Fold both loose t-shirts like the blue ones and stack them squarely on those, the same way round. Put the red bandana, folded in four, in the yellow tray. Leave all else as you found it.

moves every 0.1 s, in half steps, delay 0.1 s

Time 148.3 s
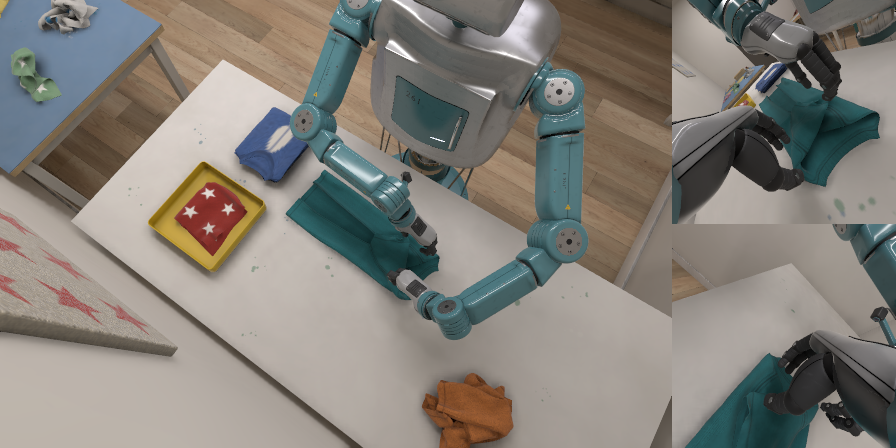C570 R547780335493600504583509446044t515517624i522576625m504576625e483733396 L536782305494599509565510425044t515482624i521424625m504424626e608727319

R538516471501480502500e548470464 L494508499498512501500
R533512474501482502500e545474474 L497508499498510501500
R525508480500486500500e540482480 L498506501500508500500
R519508485500492500500 L498504501500506500500
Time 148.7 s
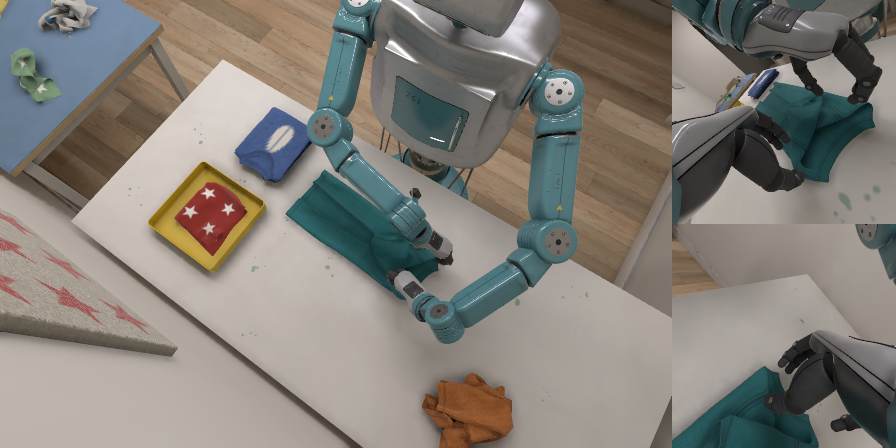C570 R555783329491599505590510459044t515517624i522576625m504576625e493727389 L535784305494599509558510419044t515483624i521423625m504423626e605728319

R509504492498496501500 L497502499
hold
hold
hold
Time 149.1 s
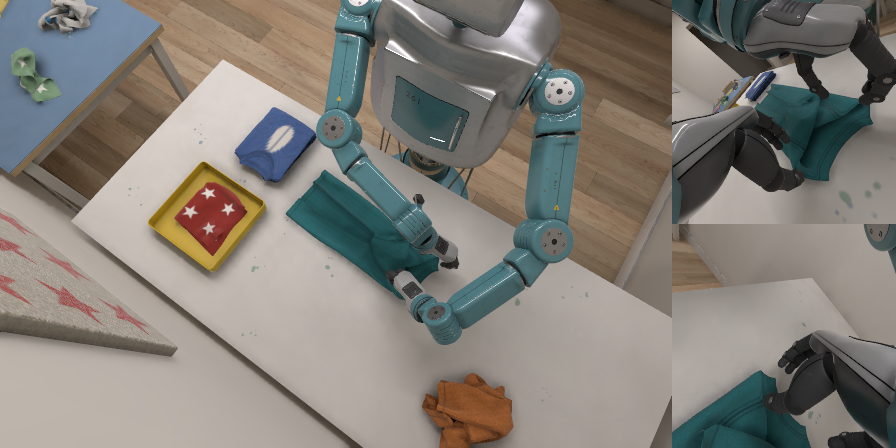C570 R556784327490599504592511461044t515517624i522576625m504576625e495727389 L535784305494599509556510418044t515483624i521423625m504423626e604728319

R501512502i500501500m500501500 L500510500t500501500i500499500
R501522502500502500500t501499500 L498522501m500499500
R501526502 L497528502
R501526502500504500500 L496526501t500501500i500499500m500499500
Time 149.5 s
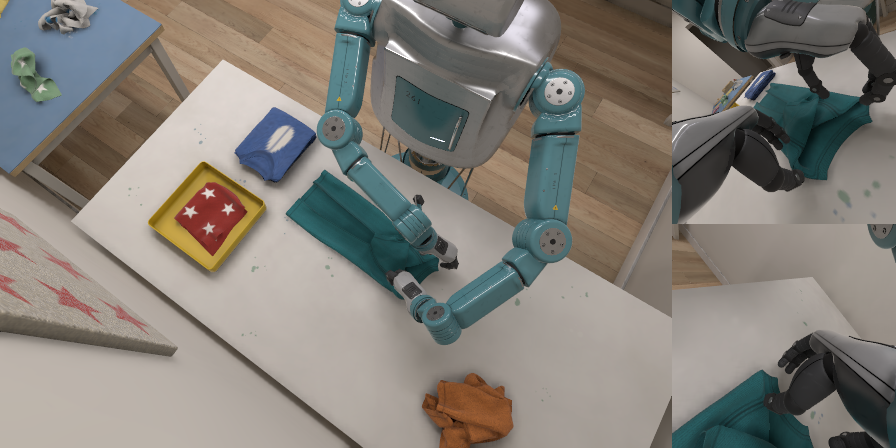C570 R557787327490599504591511461045t515517624i522577625m504577625e496729389 L534787305494599509556510418046t515483624i521423625m504423626e602729320

R499526503t500499500 L496524501
R499524503500502500500 L497522499t500502500
R501520502 L498520501
R501516502500502500500 L498516501
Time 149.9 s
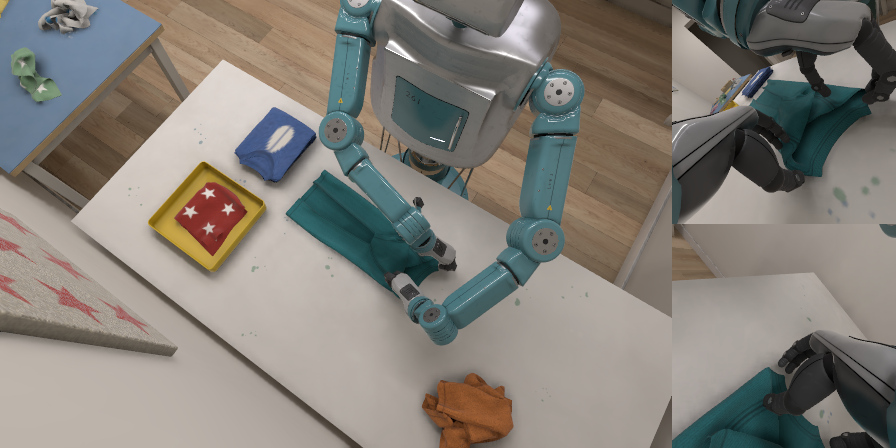C570 R557792328490599504591511459046t515516624i522577625m504577625e497731390 L534792305494599509556510418047t515485624i521422625m504422626e600731321

R501510502 L498512501
R500508500 L499508498
R500504500
L500500500
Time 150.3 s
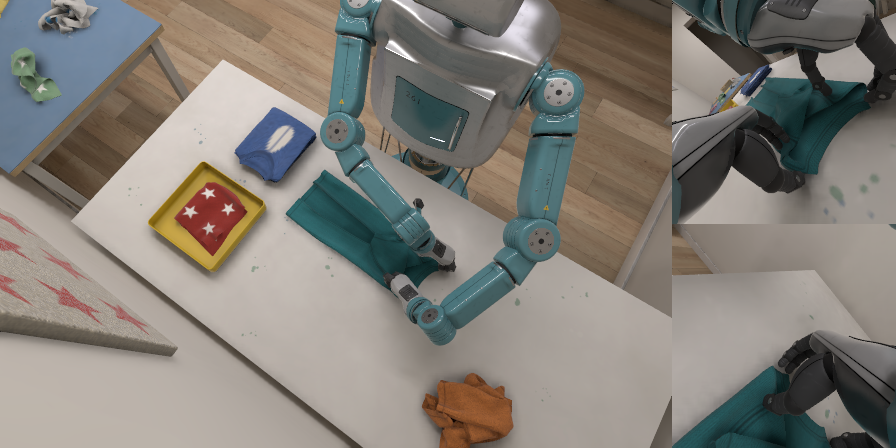C570 R557794328490599504590511458046t515516624i522577625m504577625e497732391 L534794305494599509556510418048t514485624i521422625m504422626e599732322

Lm500499499
hold
L500502500m500499500
R500506500 L500508500
R500512500t500502500i499498500m500498500 L500512500t501497500i500502500m500502500
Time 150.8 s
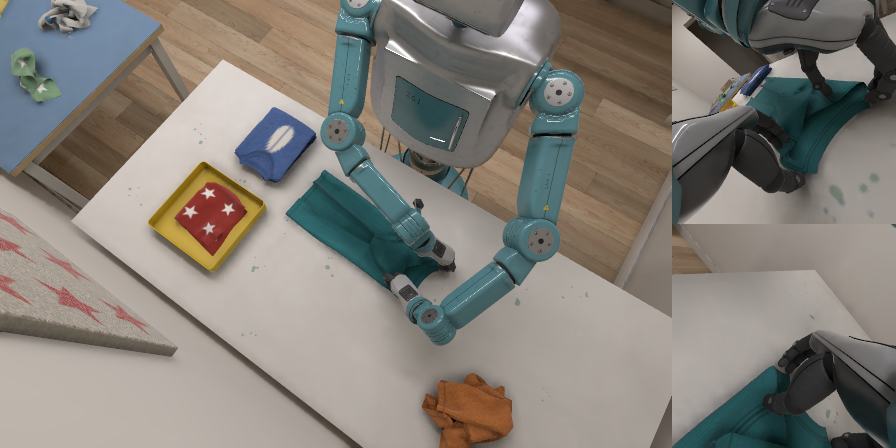C570 R557794328490599504590511458046t515516624i522577625m504577625e497732391 L534795305494599509556510418049t515485624i521422625m504421625e599732322

R498510501t500504500i499499500m500499500 L498510501t501495500i500503500m500501500
R496504501t500511499i499495500m500497500 L498506504t501489499i499507499m500503499
R493504500t501518497i500490499m500495499 L496506505t501481497i499511498m500505499
R491504501t501519496i500487499m500493499 L496506505t501480496i499512498m500507499
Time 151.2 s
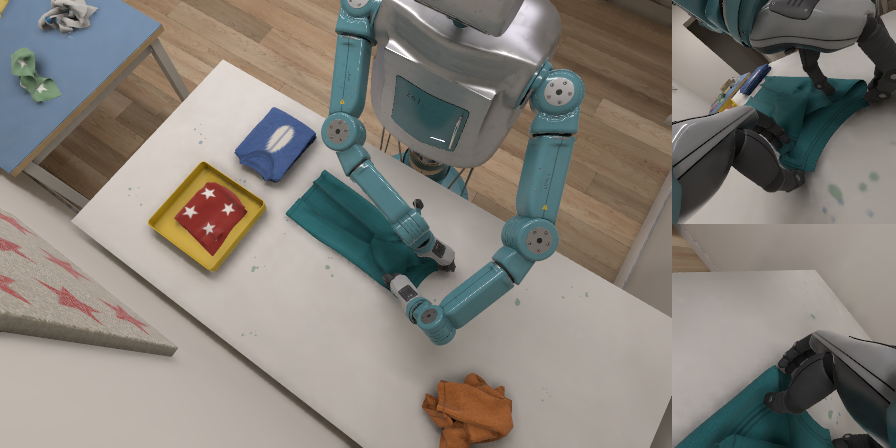C570 R557796328491599504590510458037t515523624i521574625m504575625e497733391 L533796306494599508556510418039t515479624i521427625m504423624e598732322

R492504503t501515496i500489498m500493499 L498504504t501485497i500510499m500507500
Rt501510497i500492498m500493499 L498502504t501491498i500508499m500507500
R497500502t500507498i500493498m500494499 L499502503t500494499i500506499m500506500
R496500501t500505499i500495499m500495499 L499502503t500494499i500506499m500506499
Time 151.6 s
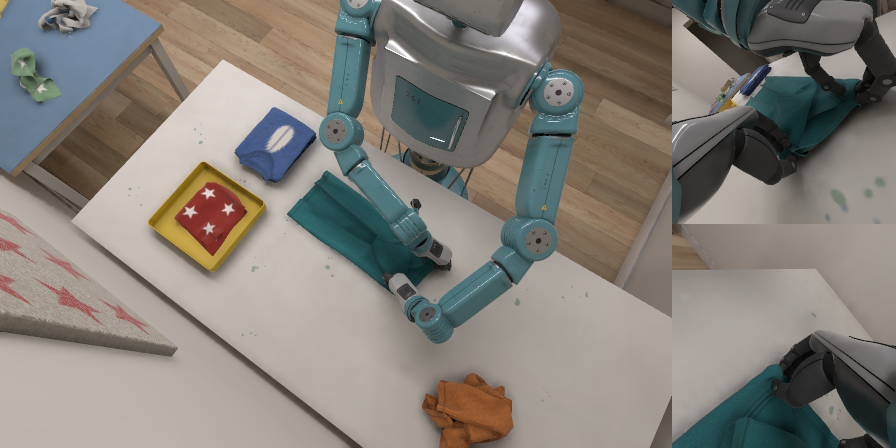C570 R556796329490599504590510458009t517540620i521561623m504566624e496733392 L532796307494599509556511418012t517462620i521439623m504431624e598733322

R496500501t500505499i500496500m500496500 L498504504t500495499i500505499m500506499
R496500501t500505499i500496500m500496500 L498504504t500495499i500505499m500506499
R494500502t500506499i500495499m500496500 L498502504t500494499i500505499m501505500
R494500502t500507498i500494498m500496499 L498502504i500505499m501505500
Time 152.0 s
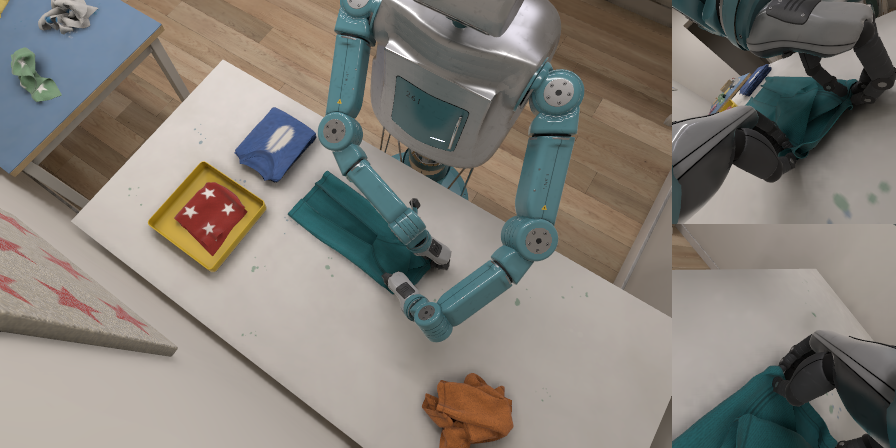C570 R555796329490599504590511458003t517542620i521558623m504562623e495733392 L532796307494599509556511418004t517459620i521443623m504436623e599733322

Ri500493498m500496499 L498504504t500493498i500506499m500505500
R497500502t500508497m500496499 L498504504t500492497i500507498m500505499
R495502503 L498504504t500491497
R494502502t500509497i499493498m500497500 L498504504i499507498m500504499
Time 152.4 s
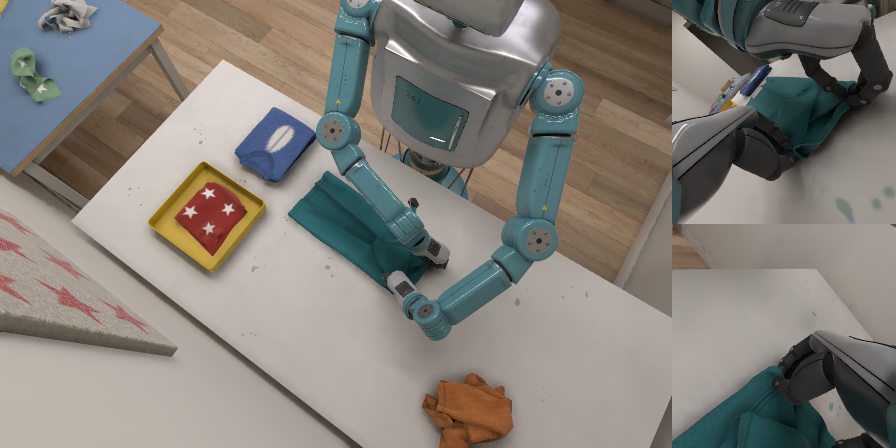C570 R554796330490599504590511458002t517542621i521558623m504559623e494734392 L531796308494599509556511418002t517459621i521443624m504440624e599733323

R496502501i499492498 L496504505i499508498
R496500501m500496499 L497504507t500490496m500504499
Rt500510497i500491497 Lt500489496i500509497
R498502501
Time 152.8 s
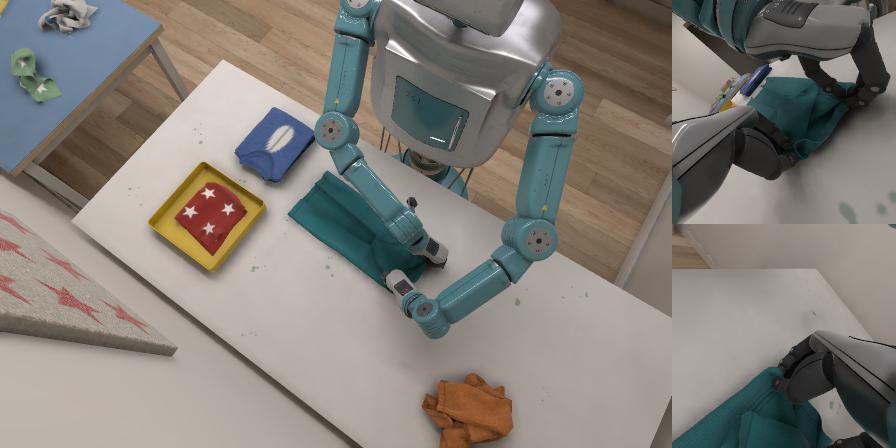C570 R553796330490599504590511458001t517542621i521558624m504558624e493734392 L531796309494599509556510418001t517459622i521444624m504442623e599733323

Rt500511496m500496499 Lm500503500
Ri499490497 Lt500488496
Rt500511496
Rm501495499 Li499510496m500504499
Rt501512495 Lt500488495
R497498502t501513495i500489496 L501500502t500487495i499511496
R495492503m500495498 L499494503m501504499e505492494
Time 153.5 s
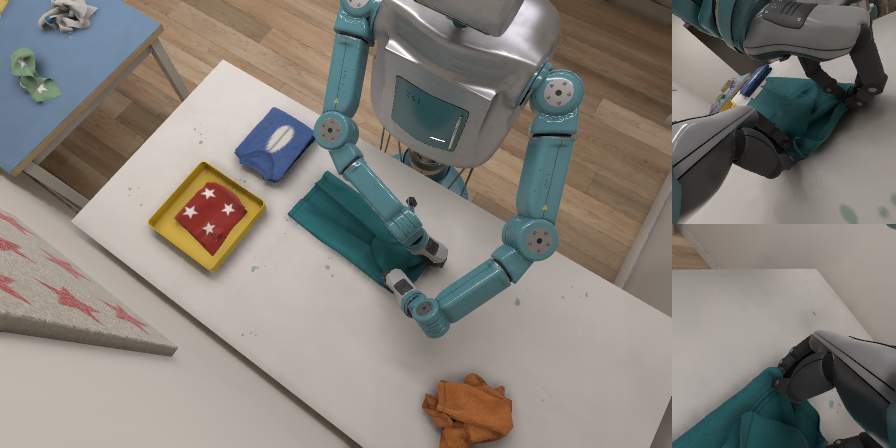C570 R553796330490599504590510458000t517542622i521557625m504557625e493734393 L531795309494599509556511418000t517458622i521443624m504443624e599733323

R496486505500498500500 L498488504499498498500
R497480509499496498500 L497482507499496498500
R494474512501496497500 L496474508
R493470515501494497500 L495468511500496500500i499512496
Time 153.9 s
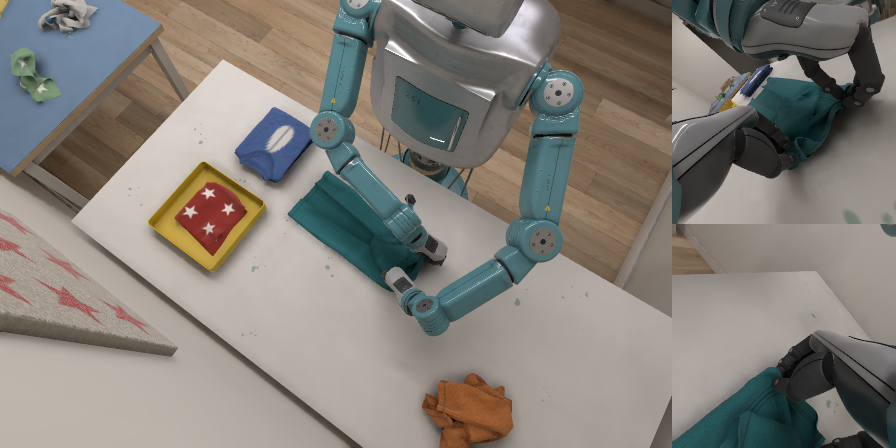C570 R552792332491600503591510460000t517542622i522557625m504556624e489733393 L530793310495600508558509419000t517458622i521443625m504444624e602731321

R493466517499494498500t500514495 L496466512499494498500
R489464520499494498500e469482504 L497464514501492497500
R488464521499492498500 L494464516501492497500t500486494m500504498
R489464522499492498500i498488496m500495498 L494464516499492498500
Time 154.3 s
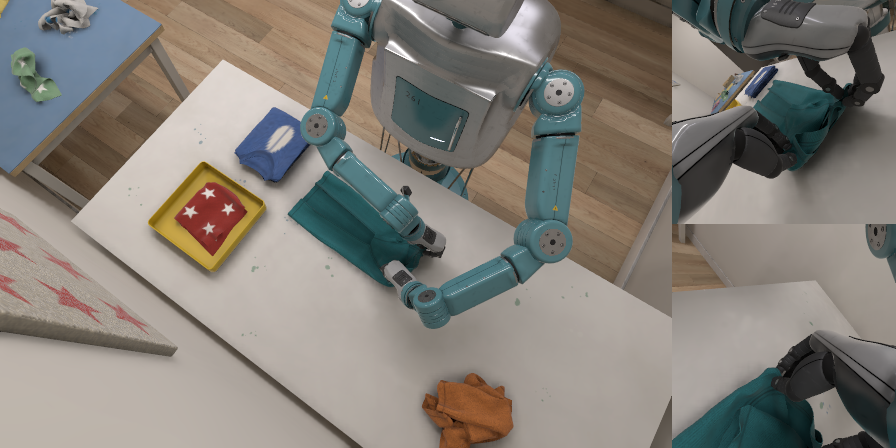C570 R550785335492600502593508464000t517542623i522557625m504556625e483730394 L530785313496600507561508422000t517459623i520444625m504444624e606729320

R488466525501492497500 L495466518499492498500
R488466525501490497500t500514494 L495464518499490498500
R487466526498490497500i500487495m501495498 L493466522499490498500
R485466527498490497500t501515494 L493468522499490498500i500512495
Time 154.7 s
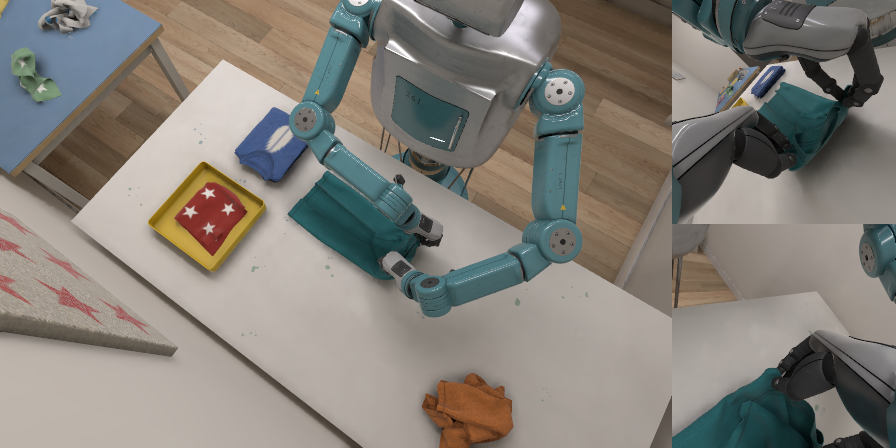C570 R547778340494600501595506470000t516542623i520557625m504556624e476728397 L528777317497600506567506426000t517459623i520444625m504445624e609727319

R484468530501490497500 L494468523501490497500
R486468532501488497500 L495468525499490496500
R486470532499488498500m500494498 L495468525498488497500
R484470533498488497500 L494470526498488497500e510480493
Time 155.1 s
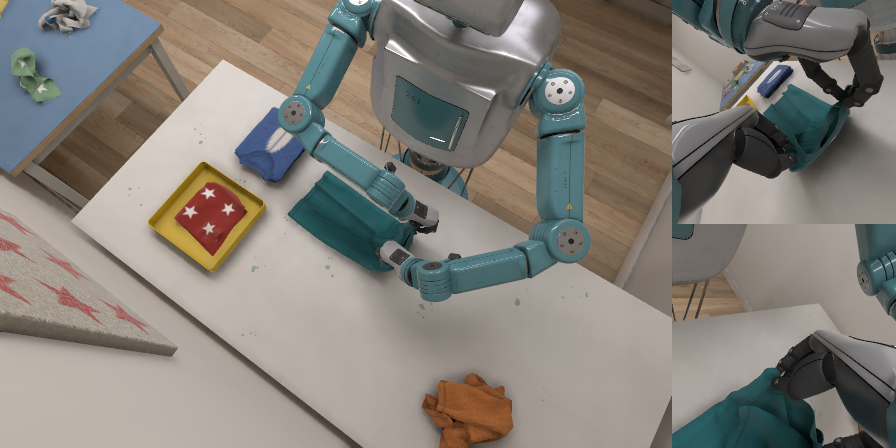C570 R544771347496600499597504478000t517542623i522557625m504556625e470726400 L527771322499600504572504431000t517459623i521444625m504445624e612724318

R485472535499488496500 L495472528501488497500
R485472535501488497500i498487495 L495472528501488497500
R484474533501486497500 L497474527498488497500
R483476536499486496500 L497474527498488497500
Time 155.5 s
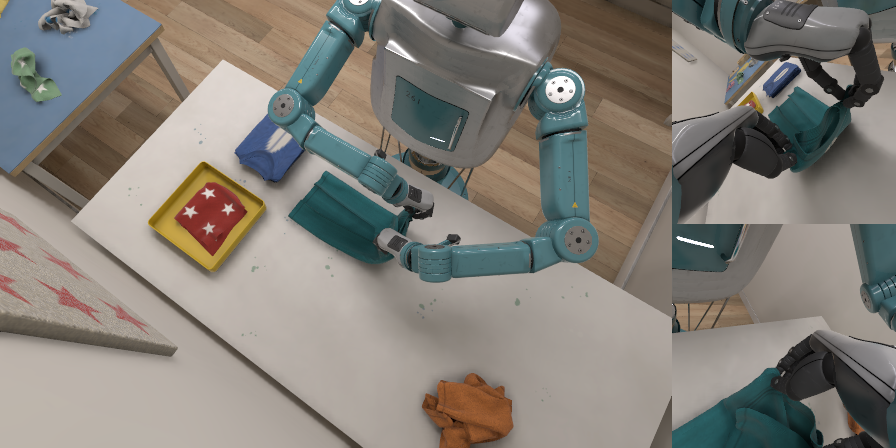C570 R541764354498600498599501486000t517542623i522557625m504555625e464725403 L526765328501600504578502438000t517459623i521444625m504445624e613721317

R483478536499486496500 L496476529499486496500
R483478536499486496500 L497478531499486496500
R483478536499486496500m500495497 L497478531498486497500
R485480537499484496500e476490519 L497480531499486496500
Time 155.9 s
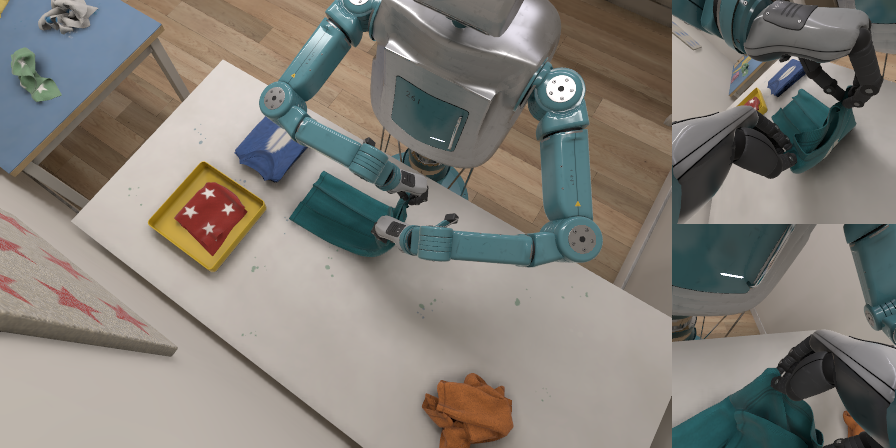C570 R537760362502600496600498497000t517542623i521557625m504555625e459724408 L526760334504600502584498446000t517459623i521444625m504445624e613718316

R485484535499484496500 L498482528499486496500
R486486532501486497500 L498486526499486496500
R487488526501490497500 L499488523501488497500
R490490524501492497500 L499490520501490497500
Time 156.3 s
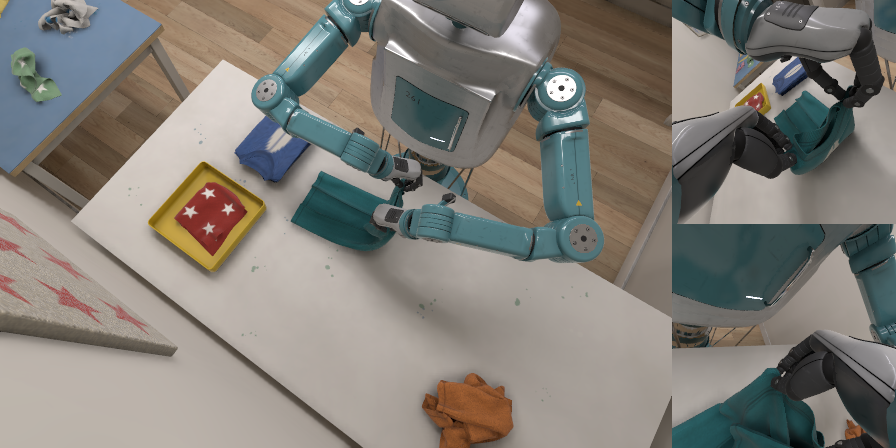C570 R534756369505600496600495507000t517542623i521557625m504555625e455723412 L525756340506600502589495455000t517459623i521444625m504444624e612717315

R493494517501492497500 L501492516499494498500
R496496512 L501496512499496498500
R497498507500496500500
hold
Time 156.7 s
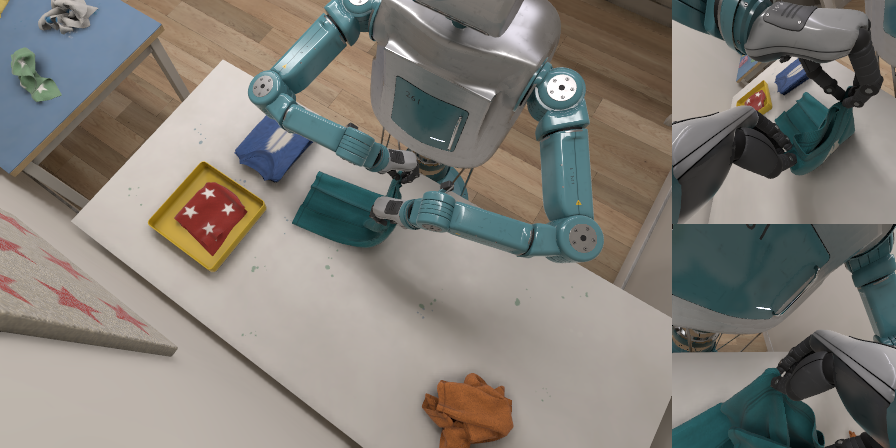C570 R533755372507600496599494512000t517542623i521557625m504555625e454723414 L525755343508600502591494459000t517459623i521444625m504444624e612716315

hold
hold
L500498500500498500500
hold
L500500500
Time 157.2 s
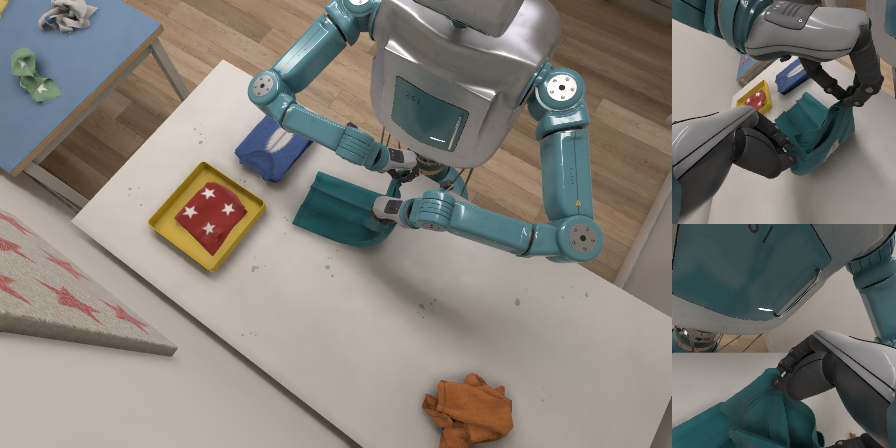C570 R533755372507600496599494513000t517542623i521557625m504555625e454723413 L525755343508600502591494460000t517459623i521444625m504444624e612716315

hold
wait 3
R502500503 L502500503
R506500505 L507500507
R511500509500498500500 L512500511500498500500
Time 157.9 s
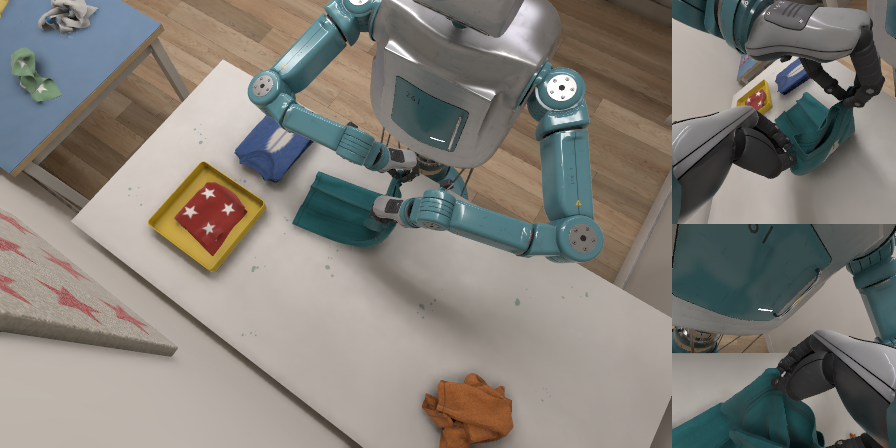C570 R533755373507600496599494512000t517542623i521557625m504555625e454723413 L526755344508600502591494460000t517459623i521444625m504444624e612716315

R515500514 L516500513
R516502516500498500500 L519500514500498500500
R515502514500496500500 L517502515500496500500
R515500514 L517502515
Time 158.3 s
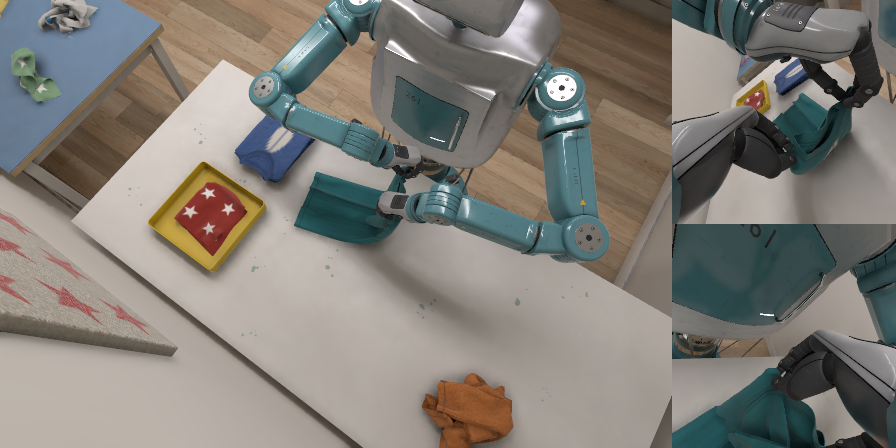C570 R537755376507600496599494515000t517542623i521557625m504555625e455724413 L530755347508600502592494462000t517459623i521444625m504444624e616716315

R516500516 L517502515
R516500516502498499500 L517500515502498499500
R513500515502496499500 L516500513502496499500
R511502512 L514500510
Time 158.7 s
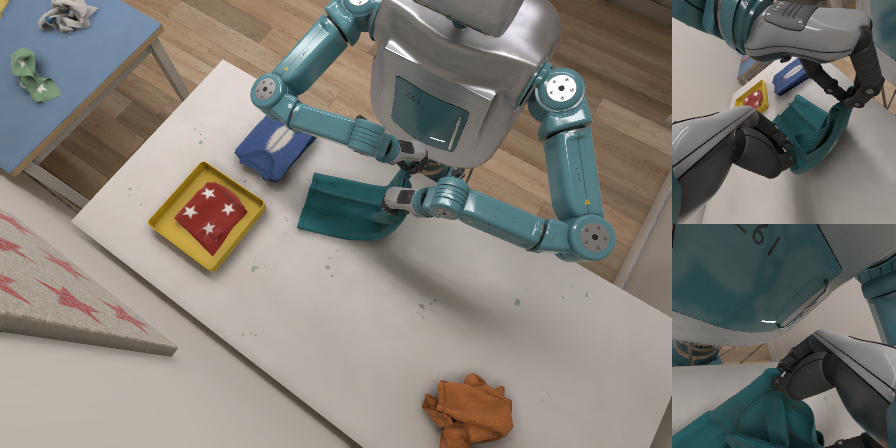C570 R540755379507600497598494517000t517542623i521557625m504555625e456724412 L533755350508600503593494464000t517459623i521444625m504444624e619716316

R508502509500498500500 L510500508500498500500
L506500505
hold
hold
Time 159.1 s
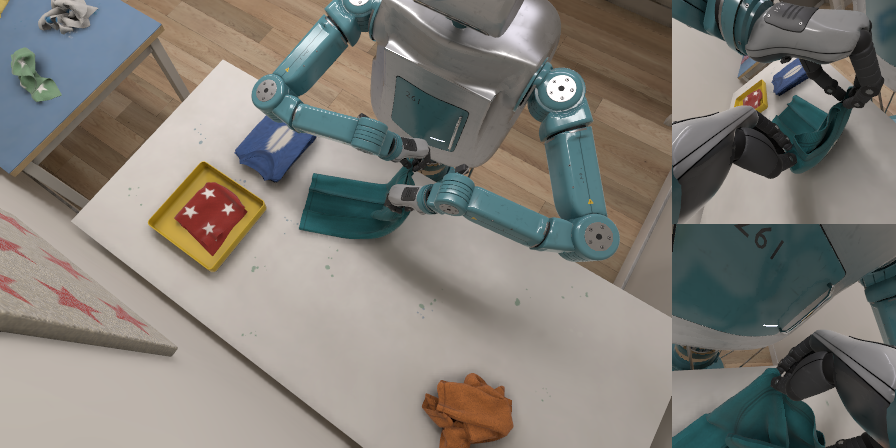C570 R541755380507600497598494517000t517542623i521557625m504555625e456725412 L535755351508600503593494465000t517459623i521444625m504444624e620716316

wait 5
R494500499 L494500499
R489500498499502498500 L489500498499500498500
R484500499 L484500499
R480500499501504497500 L482500498498498497500
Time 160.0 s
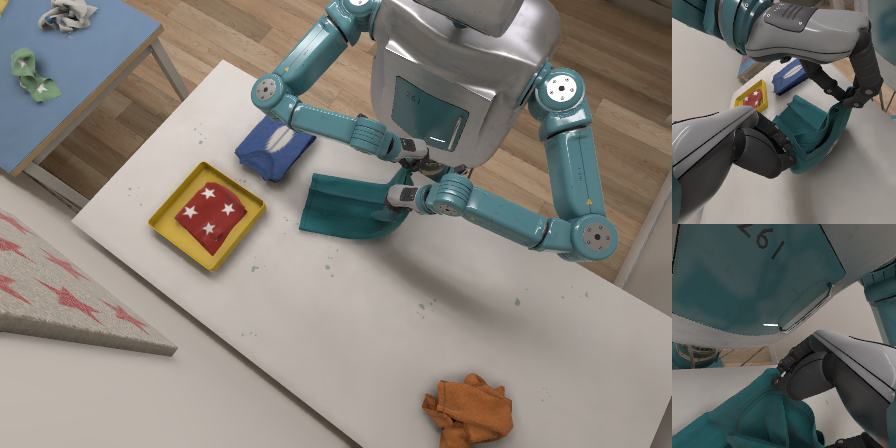C570 R539755380508600496598493517000t517542623i521557625m504555625e455725414 L533755350509600502593493465000t517459623i521444625m504444624e617716316

R475500495501504497500 L478502496e473492497
R469502494501504494500 L471502496496498498500
R463502496501506494500 L464504498495498496500
R458504500501506494500 L462504497497498495500
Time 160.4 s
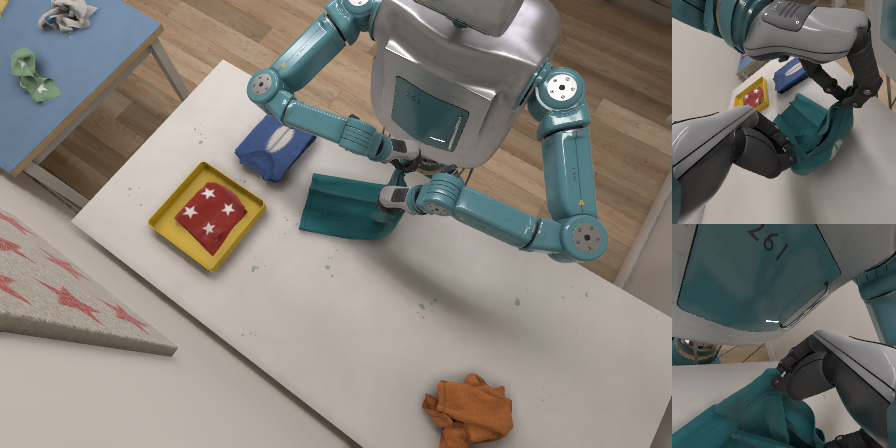C570 R534755379511599497599490514000t517542623i521557625m504555625e451726419 L528755350511599500594490466000t517459623i521444625m504444624e610715315

R457504501501506494500 L460506499497498495500
R457506498501506494500 L461506500497498495500
R458506500499506496500 L460506501497496495500
R457506501499506496500 L460508501495496496500
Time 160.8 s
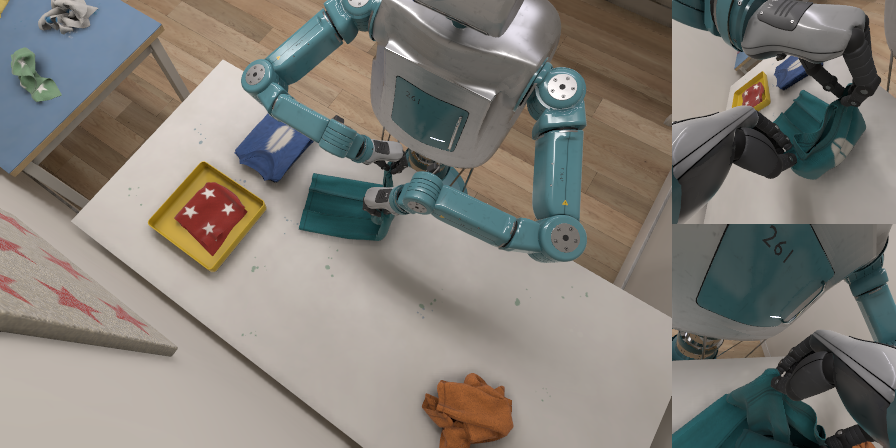C570 R525756379515599497599486509000t517542623i521557625m504555625e447726428 L520757349515599498594485468000t517459623i521444625m504444624e600715316

R456508504501506494500 L461512503497498495500
R457512505502506492500 L460514506497498495500
R457520508500506490500 L459520507495496493500
R455528509499506491500 L457526508495496493500
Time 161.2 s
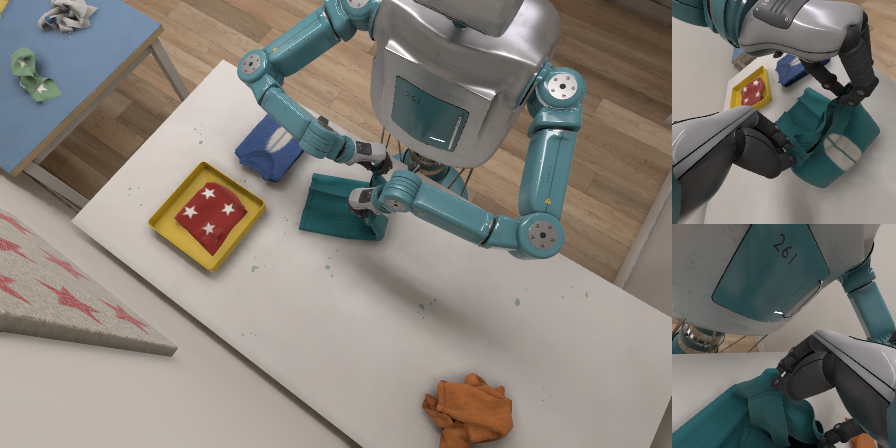C570 R516758380520598496598480505000t517542623i521557625m504555625e444728437 L511759350519598496594481470000t517459623i521444625m504444624e589716318

R455536509499506491500e491506547 L458534510498496494500
R455540509500504490500 L458538510498498494500
R455542509499504491500 L458540510498498494500
R456542511499506491500 L458542510497496492500
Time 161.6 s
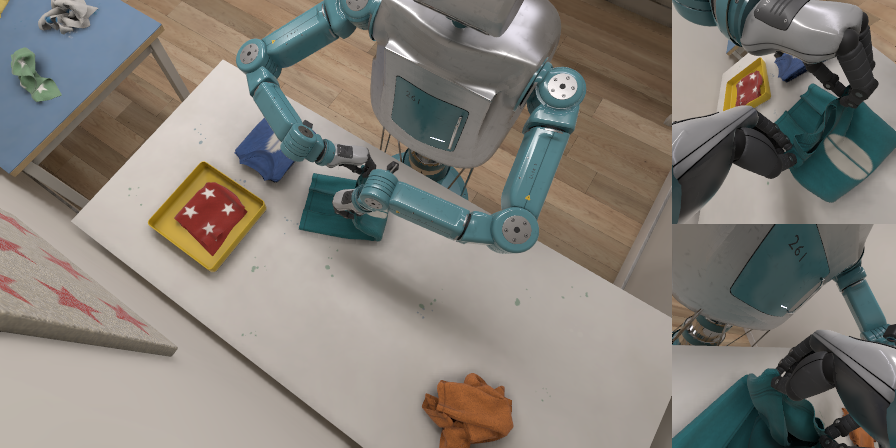C570 R506766382527596495596473501000t517542623i521557625m504555625e443730447 L502767352524597495593475473000t516459623i521444625m504444624e579718323

R456540511499506491500 L461540510495496493500
R458538510500504493500 L461536510497498495500
R460534509502504492500 L461532510498498497500
R461532510502504492500 L461530507498496497500
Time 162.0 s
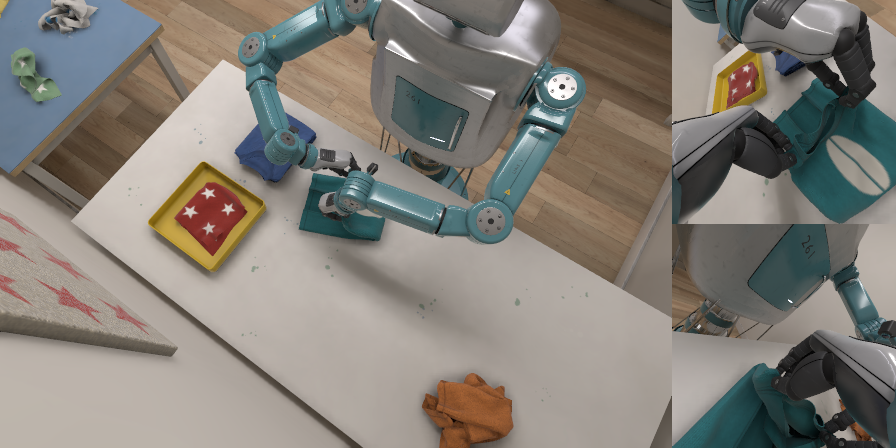C570 R498774384533594493594467498000t517542623i521557625m504555625e443732453 L494775354530595494592470475000t516459623i521445625m504444624e569720329

R460530509500504493500 L462530509497496495500
R462530509500504493500 L464528508497498495500
R464528508500504493500 L467526508498498497500
R469524507499504496500 L470522506498496497500
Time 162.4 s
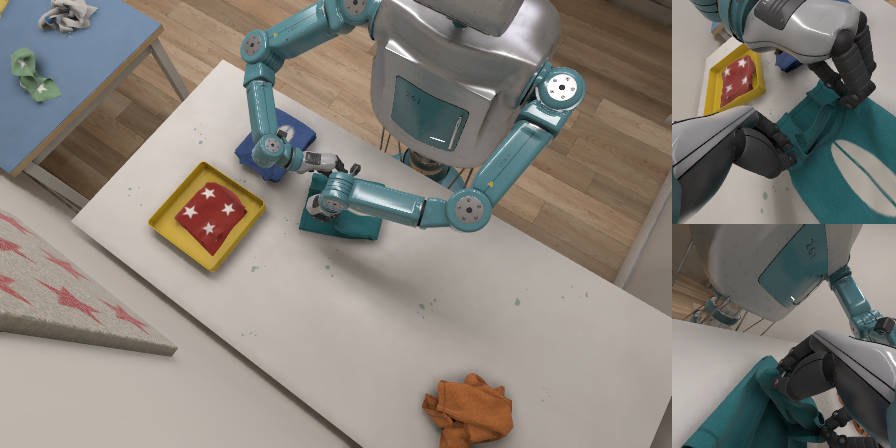C570 R490781386538592492592461495000t517542623i521557625m504555625e444734456 L486781355533594493591466478000t516459623i521445625m504444624e561722337

R473520507499504496500 L473520507
R476518504499502496500 L476518504499498498500
R481514504501502497500 L481514504499498498500
R485512503501502497500 L485512503499498498500
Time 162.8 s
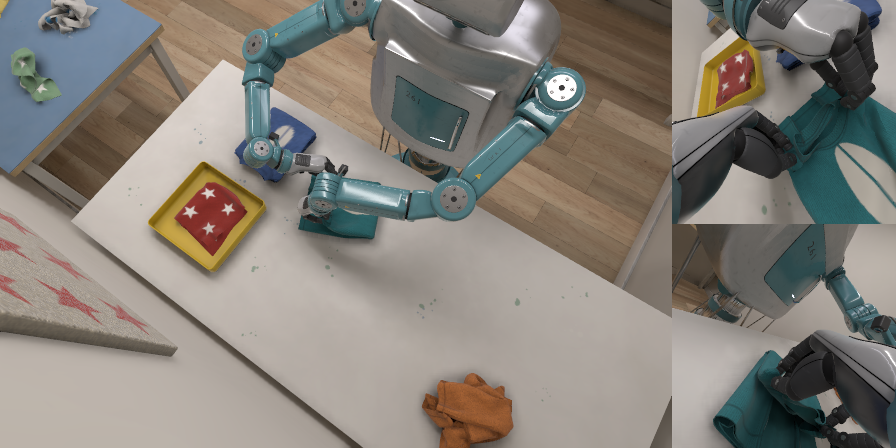C570 R484785387541591491590458493000t517542623i521557626m504555625e445735457 L481785357536593493591464480000t516459623i521445625m504444624e555723343

R488510504501502497500 L488508504499500498500
R491508501 L491506501
hold
hold
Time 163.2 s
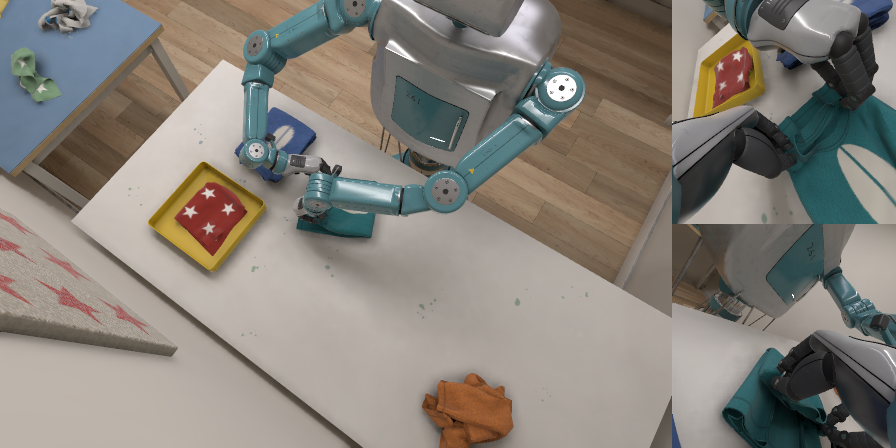C570 R482787387543590491590456492000t517542623i521557626m504555625e445736457 L479787357537593493591463481000t516459623i521445625m504444624e553723346

L500500500
hold
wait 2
R497502502 L496502501
R492504503 L491504501
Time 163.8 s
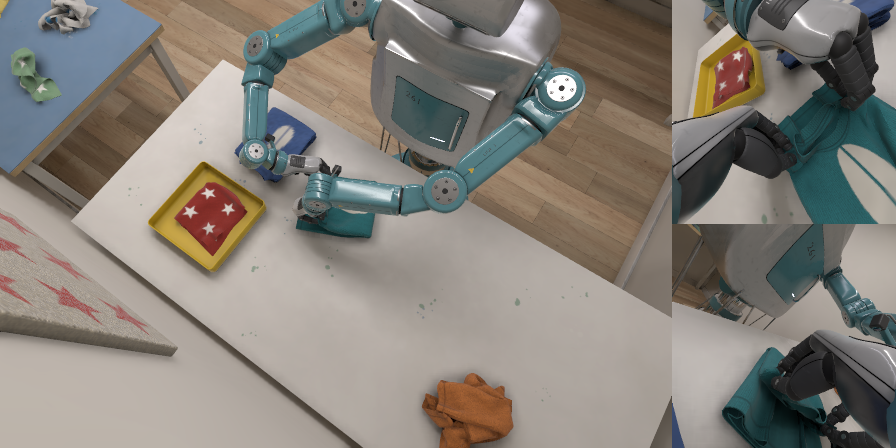C570 R482787387543590491590457492000t517542623i521557626m504555625e445736457 L478787357537593492591463481000t516459623i521445625m504444624e553723346

R488506504 L490506502
R488508504 L490508502
R488508504 L488508501
R488506504e496494498 L487508502
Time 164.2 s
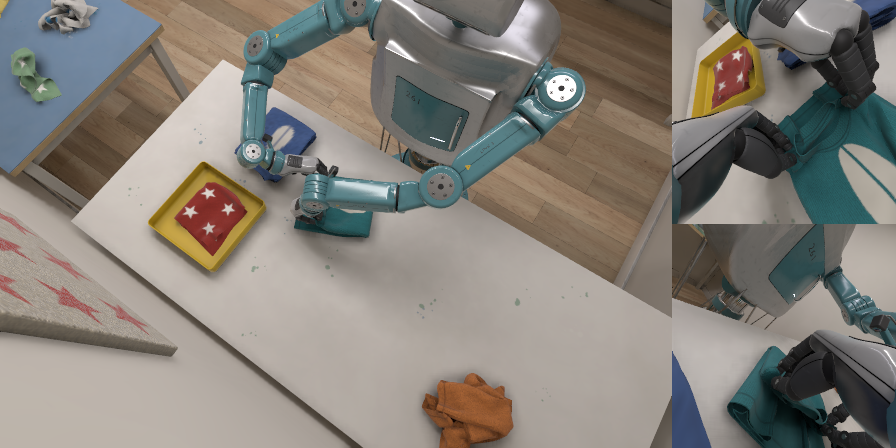C570 R479788388543590491590457492000t517542623i521557626m504555625e445736457 L476788357537593492591463481000t516459623i521445625m504444624e550723350

R491504504 L490506502
R494504502 L492504503
hold
R498502501
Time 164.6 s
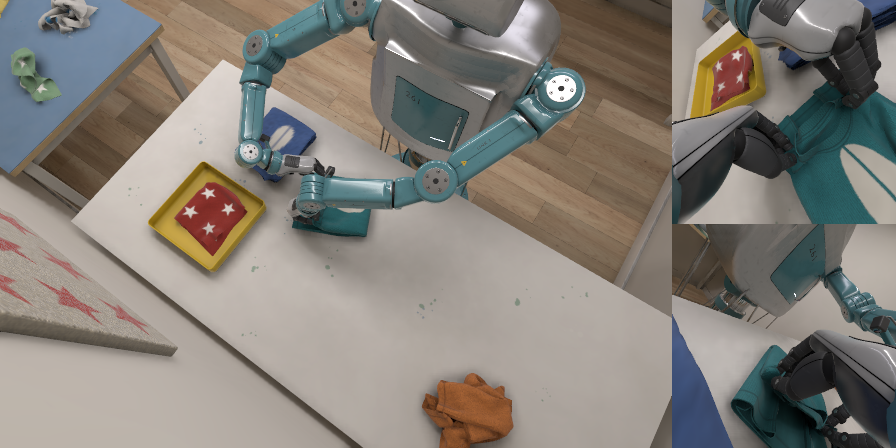C570 R478789388543590491590457492000t517542623i521557626m504555625e445735457 L474789358537593492591463481000t516459623i521445625m504444624e548723352

hold
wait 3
R506488498 L504488499
R510474498501500502500 L510476498501500502500
R517460496501500504500 L517464496501500504500e524484457
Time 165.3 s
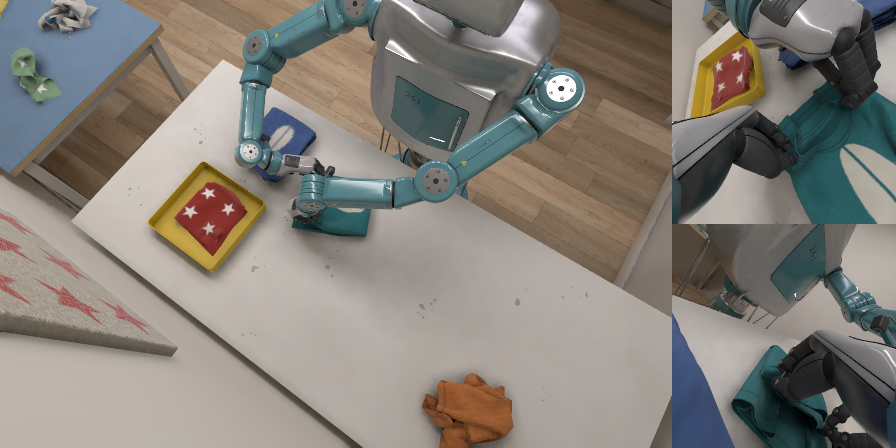C570 R478788388543590491590457492000t517542623i521557626m504555625e444734458 L475788358536593492591463481000t516459623i521445625m504444624e550722349

R521452495501498504500 L519454496502500506500e527480452
R523444494501498504500 L519448496502502506500
R522442497502498506500 L521444495503502508500
R519442496500498507500 L519446496503502508500
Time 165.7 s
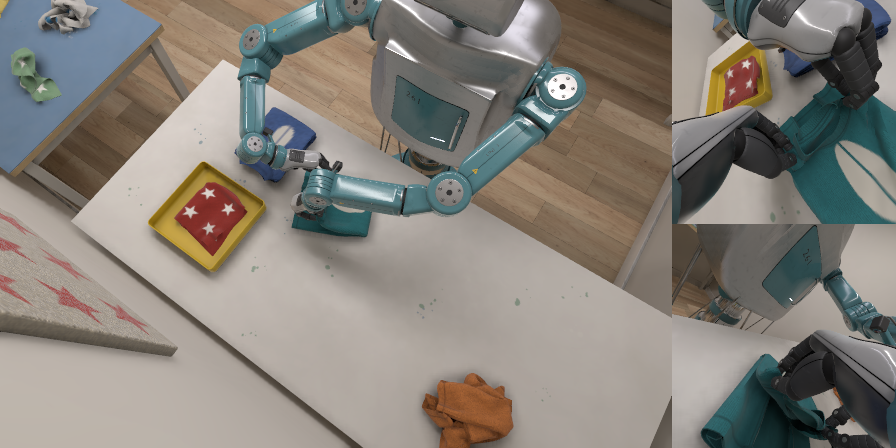C570 R482777388539592492592460492000t517542623i521557626m504555625e442730459 L479778357532595493592467480000t516459623i521445625m504444624e556718339

R519448496500498507500 L518450497504500509500e527476462
R515456497500500507500 L513458498504502509500e524476468
R510462498503500508500 L510466498503502508500e521476474
R506472498503498508500 L507474500503502508500e518484480
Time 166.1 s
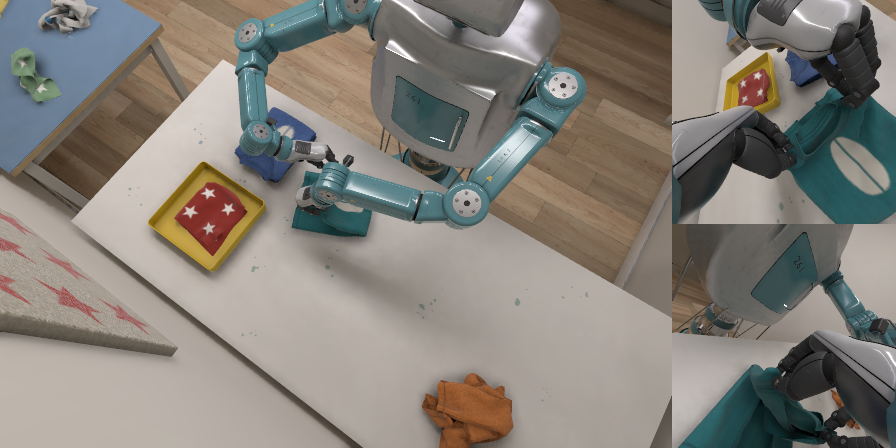C570 R486767387533594492594466493000t517542623i521557625m504555625e440726458 L482768356525597495594475478000t516459623i521445625m504444624e562714332

R504480499500498507500 L504480499502500510500
R504488499500498507500 L502486499502500510500
R500494500 L500496500502500506500
R491510501 L492510503
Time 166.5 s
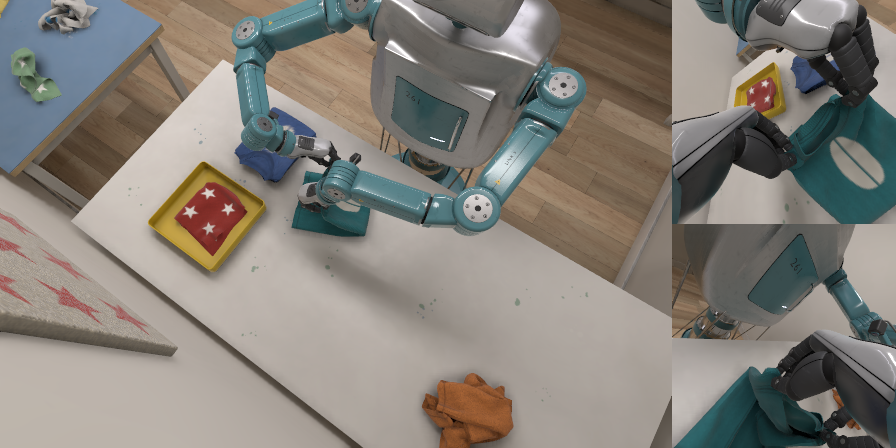C570 R486763387528596494596472494000t517542623i521557625m504555625e440725457 L483764357518598496596481477000t516459623i521445625m504444624e565713330

R481524504499502496500 L482522503
R470538506500504493500 L473536507500498500500
R464546508500504493500 L467544508499496498500
R464552508501502494500e505508507 L466548507
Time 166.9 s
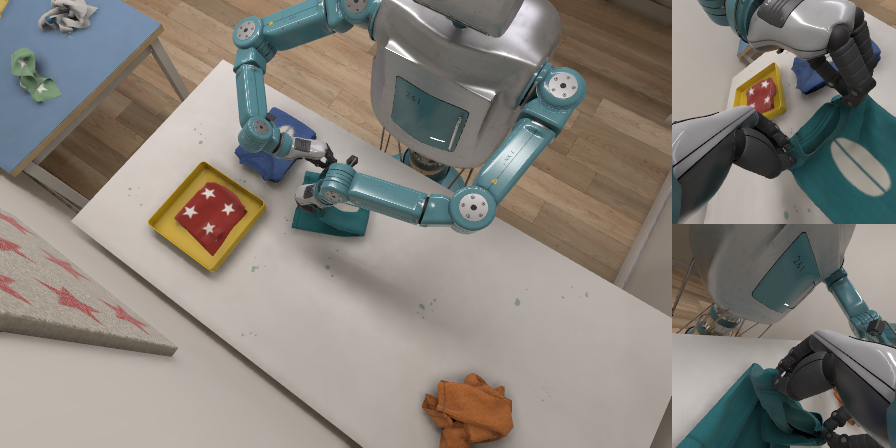C570 R482769388531595493595469492000t517542623i521557625m504555625e441727459 L478770357518598497596482478000t516459623i521445625m504444624e561716334

R467552508499502496500 L469548507499498498500
R472548505499502496500 L475546505
R477544506498500494500 L481542504
R482538503498500494500 L482536503
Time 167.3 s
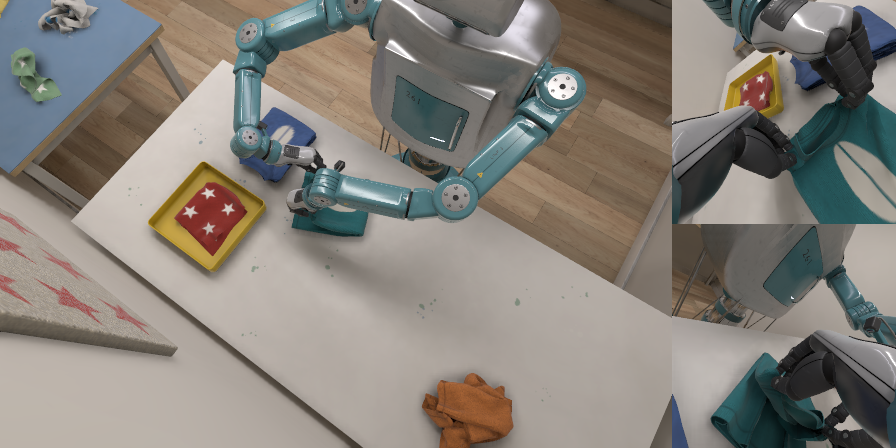C570 R475779389535593493593464491000t517542623i521557625m504555625e442730459 L472780359520598496596480479000t516459623i521445625m504444624e555720342

R485534503499500496500 L487532502499498498500
R490530502499500496500 L490526502
R491524501 L491522501
R494518502499500498500 L494518499
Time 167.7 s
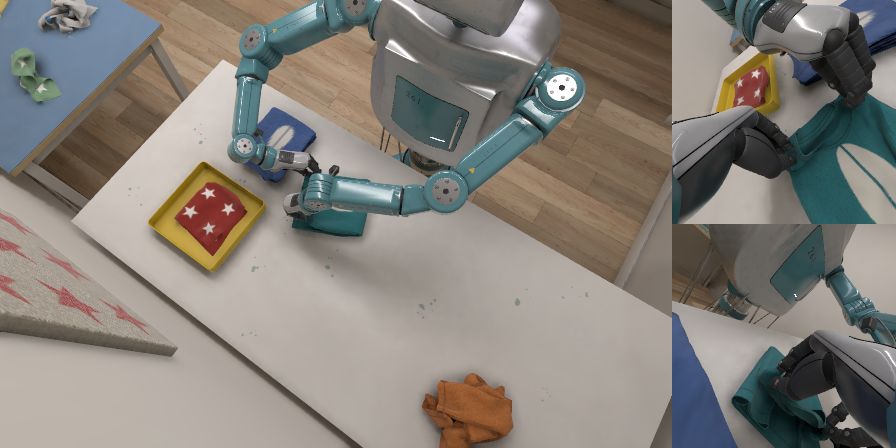C570 R473786390539592492591460491000t517542623i521557625m504555625e444733458 L470786359521598496596479480000t516459623i521445625m504444624e552723346

R496512501 L497512499
R498506501 L498508501
hold
L500500500
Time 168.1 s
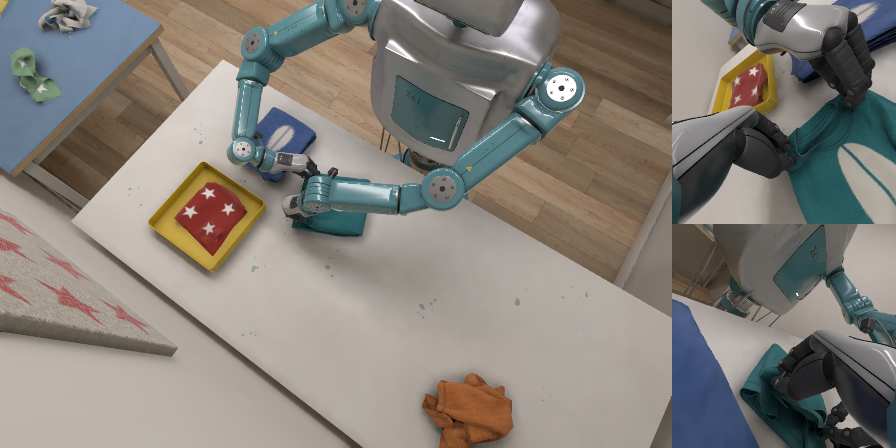C570 R472788390540591491591460492000t517542623i521557626m504555625e444734458 L469789359520598496596479480000t516459623i521445625m504444624e552724348

hold
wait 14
R497500499 L498500501
Rt500512496i499489496m501497499 L496500501t500489496i499508497m500502499
R496500501t499501499i500496498m500501500 L496498501t499498499i500502499m500499500
